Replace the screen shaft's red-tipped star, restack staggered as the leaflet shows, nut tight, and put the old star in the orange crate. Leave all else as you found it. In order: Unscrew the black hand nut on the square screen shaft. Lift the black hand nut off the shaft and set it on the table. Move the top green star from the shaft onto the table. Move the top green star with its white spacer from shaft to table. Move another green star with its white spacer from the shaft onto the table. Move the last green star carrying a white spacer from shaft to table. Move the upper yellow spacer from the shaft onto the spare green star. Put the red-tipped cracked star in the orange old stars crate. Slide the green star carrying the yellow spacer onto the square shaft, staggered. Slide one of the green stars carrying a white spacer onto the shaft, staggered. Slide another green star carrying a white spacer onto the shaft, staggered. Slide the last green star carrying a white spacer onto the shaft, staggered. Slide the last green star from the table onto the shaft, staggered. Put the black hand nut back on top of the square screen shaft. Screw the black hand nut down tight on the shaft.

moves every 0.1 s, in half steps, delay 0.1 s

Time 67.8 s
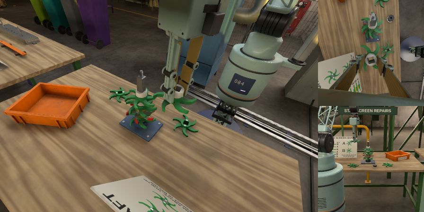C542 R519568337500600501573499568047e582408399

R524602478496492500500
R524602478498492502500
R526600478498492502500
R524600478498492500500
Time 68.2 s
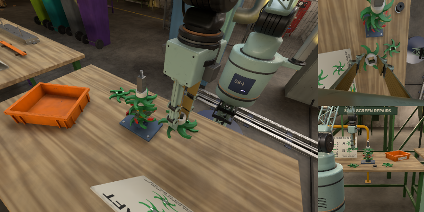C542 R525590332500600501569499573047e577419388

R521602481498492500500
R517598487
R511590493
R502580498498498502500
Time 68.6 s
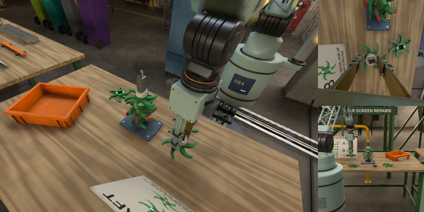C542 R529612328500600501565499576047e572431377

R500568500
R500544500
R498526500
R500512502498500500500
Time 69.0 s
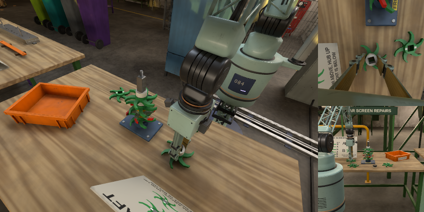C542 R529625328500600501565500576047e568439372

R500504502
hold
hold
R500500500
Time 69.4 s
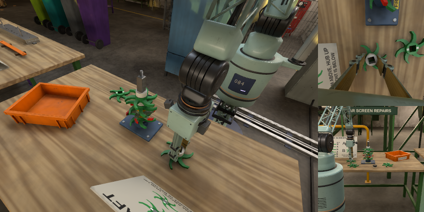C542 R529626328500600500565500576047e568439373

hold
hold
hold
R500500500500500500524
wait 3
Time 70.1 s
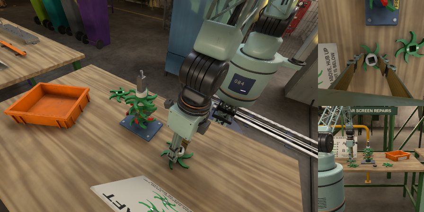C542 R529626328500600500565500576071e568439373

hold
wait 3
R500474500
R498446502
R493416508500502500500
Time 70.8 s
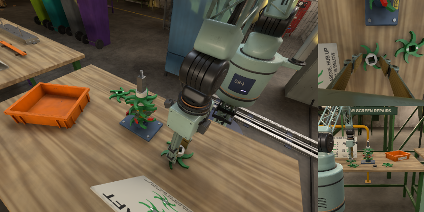C542 R529622328500600500565500576071e570435375

R487402511500504500500
R483394517502506498500
R477396520502508498500
R474402522502510498500
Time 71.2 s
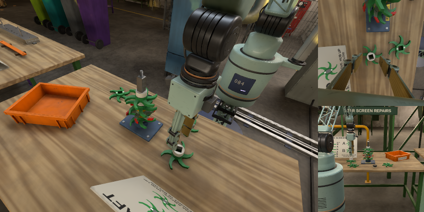C542 R526600331499600499567501574071e576420387

R474398524502508498500
R474398522502508498500
R474398524502508498500
R472398524502508500500
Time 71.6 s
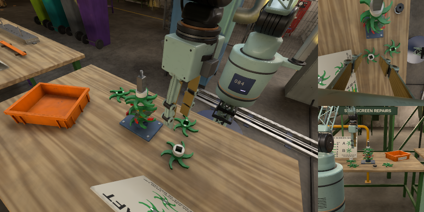C542 R521577336500600499572501569071e581409399

R470400524502508500500
R464410534502510498500
R451420545502510498500
R436444556502510498500
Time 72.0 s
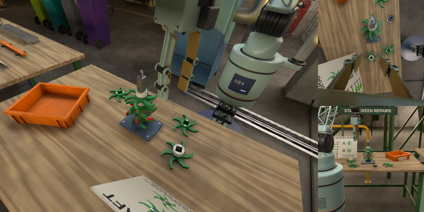C542 R513556343499600499577501564071e584401410

R425468565504510498500
R419488573504508500500
R421504571502508500500
R440538558502506500500
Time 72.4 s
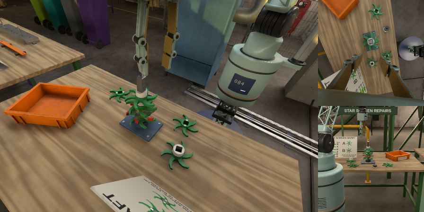C542 R497549358501600499581500559071e576402418

R457572537502504502500
R479596517
R494604506
R500604500
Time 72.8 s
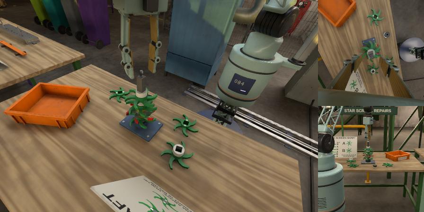C542 R490565365501600499583499556071e566410415

R502596500
R502570500
R502546500
R500520500
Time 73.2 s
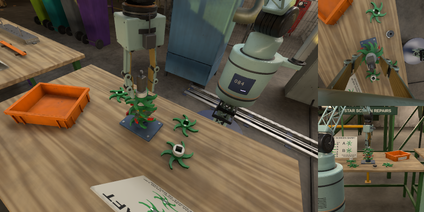C542 R490584365501600500582499557071e560417411

R498506500
hold
R502500500500500500460
R502500500500500500460
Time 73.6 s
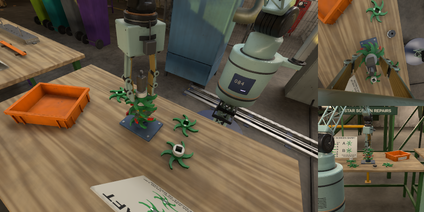C542 R490585365500600500582500557071e559417410

R500500500500500500460
R500500500500500500460
R500500500500500500470
hold
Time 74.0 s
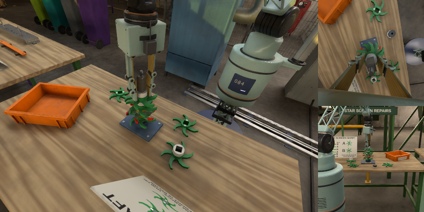C542 R490585365500600500582500557047e560417410

hold
hold
R500476500
R500450500
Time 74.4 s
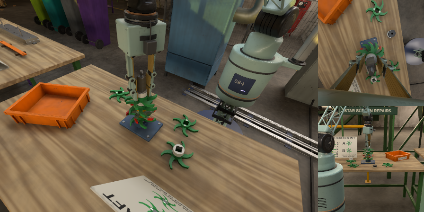C542 R490584365500600500582500557047e560416411

R500426500
R498418500
R498414500
R500414500
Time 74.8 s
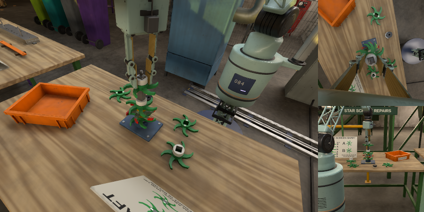C542 R490566365499600500582501557047e568409416

R500414500
R502416498
R525430492500498498500
R549448483500494498500
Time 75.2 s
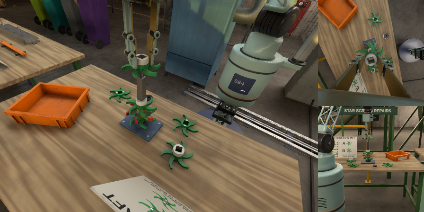C542 R492548364500600499582501557047e576402420

R578476479502492500500
R592502474502490500500
R594528472500488498500
R588540476500488496500
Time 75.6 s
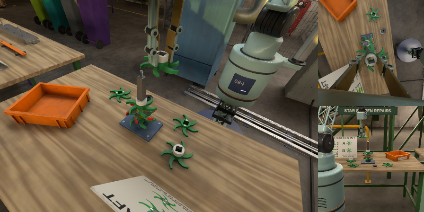C542 R511548359498600500578501563047e588396419

R582554477500488496500
R578564479500488496500
R571570481498488498500
R569570481498490498500
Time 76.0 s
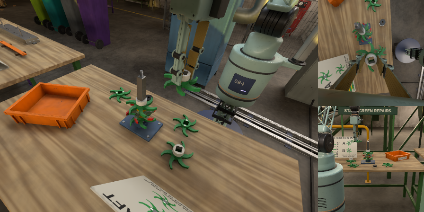C542 R528562354499600501571500570047e592397413

R571570481498490498500
R571572481498488498500
R571570481498488498500
R571570481498490498500
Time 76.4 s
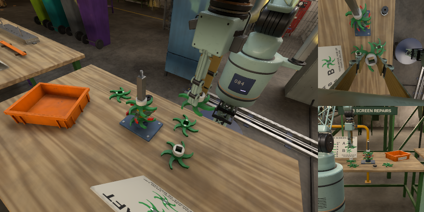C542 R544578350499600500565500576047e593400404

R571572481498490498500
R569570481498488498500
R571570481498488498500
R571570481498490498500
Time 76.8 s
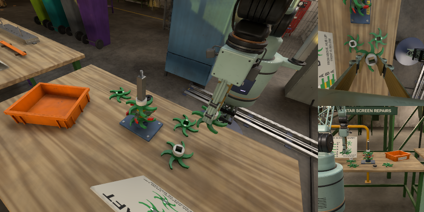C542 R559594345499600500558500581047e595406392

R567572480498490498500
R561574484498490498500
R545580489498492498500
R524580494
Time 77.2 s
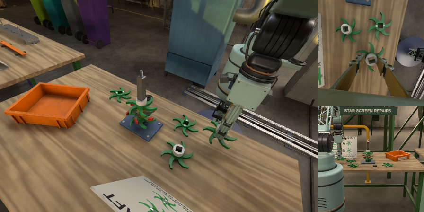C542 R573611342499600500552500585047e595416377

R508572497
R500558500
R498540502
R500524500
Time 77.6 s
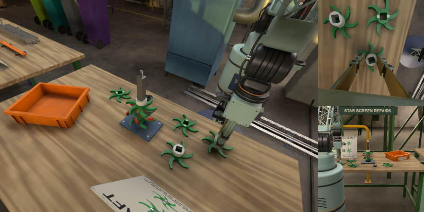C542 R573624341500600500552500585047e590426369

R502510500500500500500
R500504500
hold
hold
R500500500
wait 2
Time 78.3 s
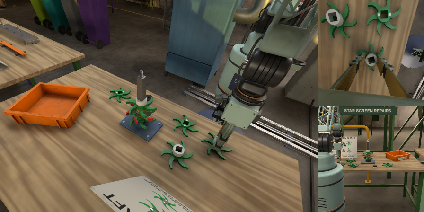C542 R574625342500600500552500585047e590427368

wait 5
R500500500500500500524
hold
hold
hold
hold
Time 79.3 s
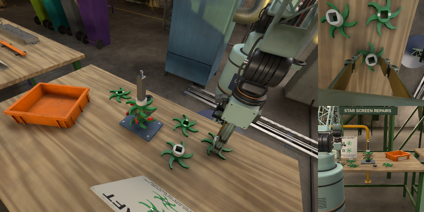C542 R574625342500600500552500585071e590427368

hold
R500476500
R496450502
R483426507500502500500
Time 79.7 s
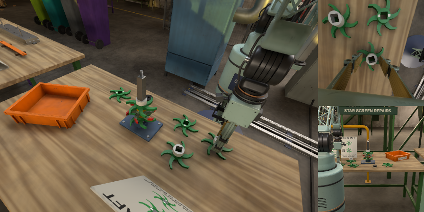C542 R573620342500600500552501585071e592423372

R465416508500506500500
R449416513502508498500
R439420518502510498500
R431426517502512500500
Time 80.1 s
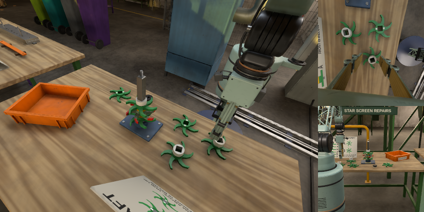C542 R563602344500600499557501582071e593411386

R431424519502510500500
R431426519502510500500
R431428519502512500500
R433426520502512502500
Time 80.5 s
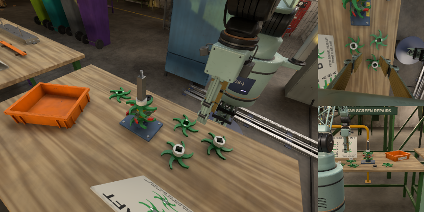C542 R548585349501600499564500577071e591403400

R431426517502510502500
R431424519502510500500
R429424519502512500500
R431426519502512502500
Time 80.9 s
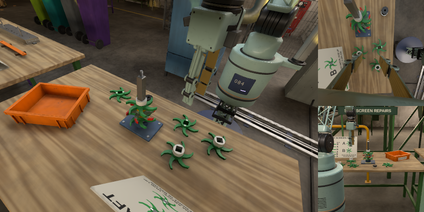C542 R533568353501600499570500571071e591398411

R431428517504512502500
R424434521504512502500
R416446522502510502500
R410460524502512500500
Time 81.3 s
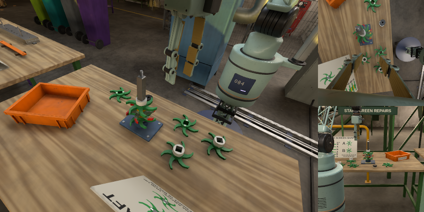C542 R517553357500600499576500565071e588396417

R404474526502512500500
R400492527502512502500
R404504528502510502500
R427540519500508504500
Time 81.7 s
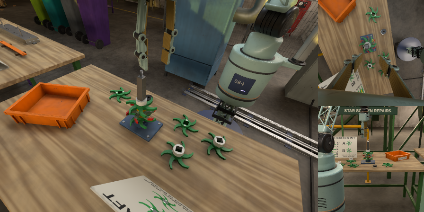C542 R496550363502600500581499558071e577402419

R453576511
R480596505502502504500
R494604502
R500606500
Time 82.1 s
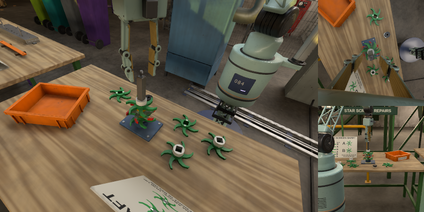C542 R490569364502600500583498556071e566411415

R500602500
R500596500
R502588500
R502566500
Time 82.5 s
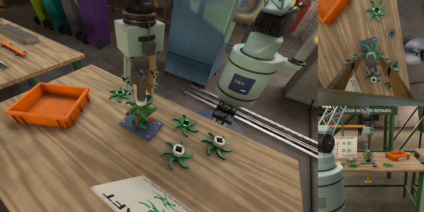C542 R490590364501600501583499556071e557420409

R500544500
R500520502
hold
hold
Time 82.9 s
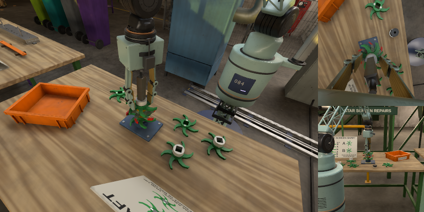C542 R490596365500600500583500556071e555423407

R500498500500500500460
R500500500500500500460
R500500500500500500460
hold
hold
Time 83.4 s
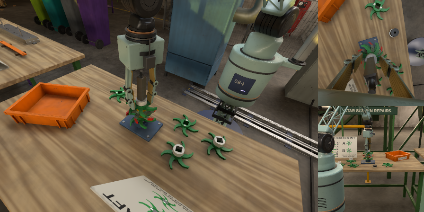C542 R490596365500600500583500556070e555423407

R500500500500500500460
R500500500500500500469
hold
hold
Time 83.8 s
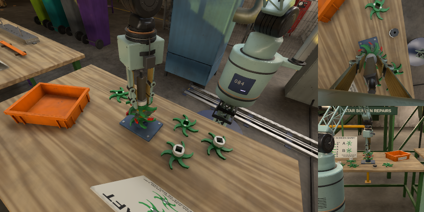C542 R490596365500600500583500556047e555423407

hold
R500474500
R500446500
R500422500
R500416498
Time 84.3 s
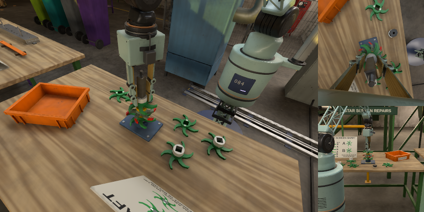C542 R490588365499600500583501556047e560417410

R500412498
R498410498
R498408500
R500410498
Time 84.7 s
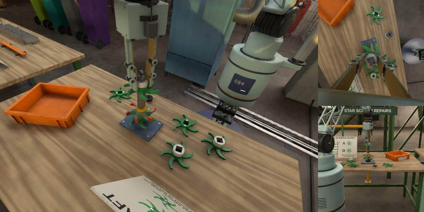C542 R490569365500600500583500556047e568409416

R500410498
R502414496
R521430481500496500500
R545450459500492500500
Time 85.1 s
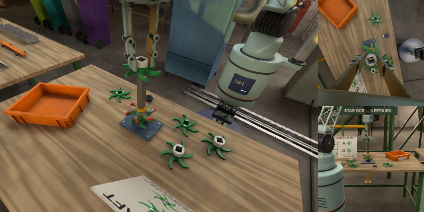C542 R491550364499600500582501557047e576402420

R566482442502490498500
R575506433502488498500
R575528433500488498500
R572542437498488498500
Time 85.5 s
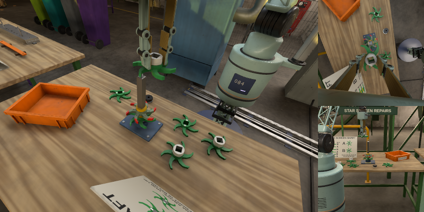C542 R505547351499600501578500563047e584400413

R566556442496486498500
R562564444496486498500
R562570448496488498500
R560570448498488498500
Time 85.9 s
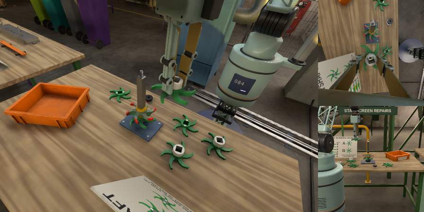C542 R520560338499600501571500571047e586404402

R560568448498488498500
R560570448498488498500
R560570448496488500500
R560570448496488500500
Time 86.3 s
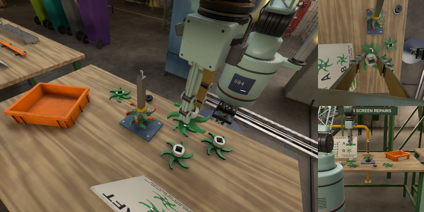C542 R533576327500600502564499577047e588411390

R560570448496488500500
R560570448498488498500
R560568448498488498500
R558570448496488500500
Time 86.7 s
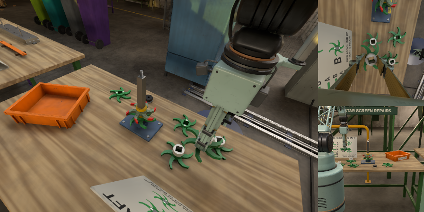C542 R546591315500600501557499582047e591419377

R557572450496488500500
R555574452496490500500
R540580465498492498500
R521582479
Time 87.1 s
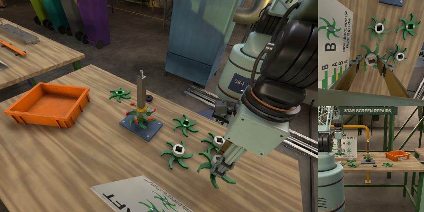C542 R559608304499600501549499587047e594430363

R507576490
R502564498496500500500
R500544502
R498528502
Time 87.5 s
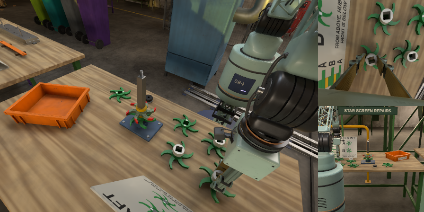C542 R561623302500600501548499588047e590439357

R498512502
hold
hold
R500502500500500500524
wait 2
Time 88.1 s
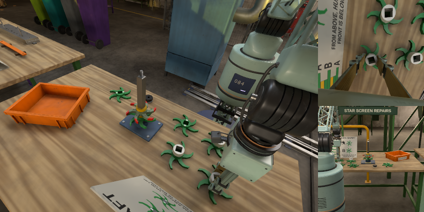C542 R560625303500600500548500588047e590440356

hold
hold
hold
hold
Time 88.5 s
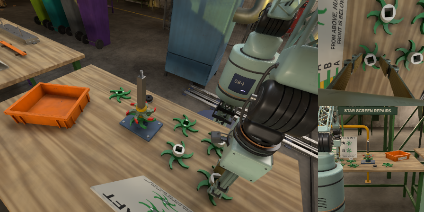C542 R560626303500600500548500588071e590440356

hold
R500476500
R498448502
R487424511
R472418524
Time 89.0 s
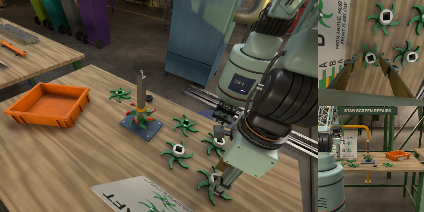C542 R559616303500600500548501588071e592433361

R457418537
R449424547500502500500
R445432550502504498500
R443430550
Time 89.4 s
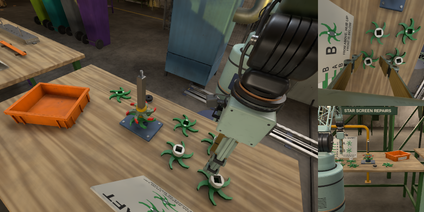C542 R549598313500600499549501587071e589421375

R443430548502502500500
R443430550502502500500
R443430550
R443430548504502500500
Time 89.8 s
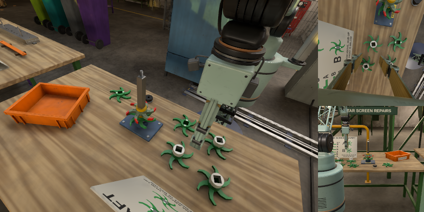C542 R536583324500600498551501586071e587412388

R445430548
R444432550504502500500
R443432550504504500500
R443430548
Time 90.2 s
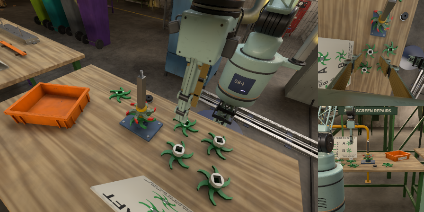C542 R524567335500600499552501585071e586406400

R441432550502502500500
R438438554
R434448558504502500500
R430462561504502502500
